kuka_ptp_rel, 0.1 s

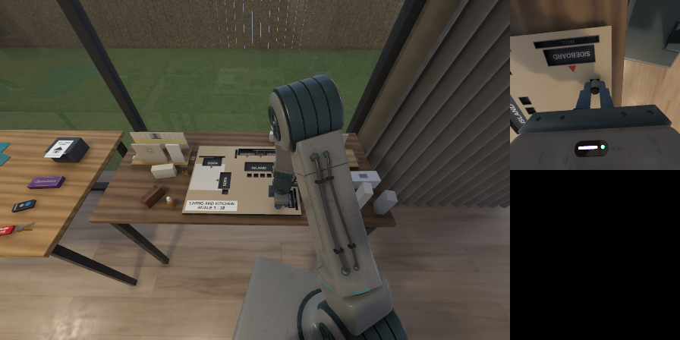R joints -43 41 -15 123 31 20 75, 417 205 44, 0 1 -100, -96 -28 0, 15. Torso joints 551. Base. Camera -4 173 777, 60 19 -78, 30 -95 0

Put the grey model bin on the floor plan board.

PTP_REL {A1 0.13, A2 0.23, A3 0.19, A4 -0.04, A5 0.12, A6 -0.23, A7 -0.09}
GRIP(8.8)
